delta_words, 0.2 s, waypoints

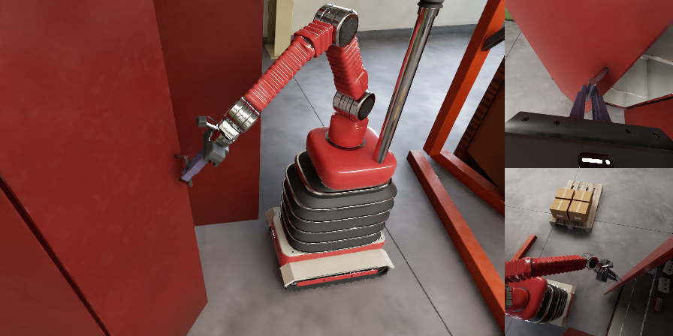R -206 695 762, -65 75 -8, -12 0 99, 14. Camera 1685, 0 66 75, 100 0 0

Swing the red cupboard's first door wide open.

R right 45 up 1 near 36 tipaway 0 close 13
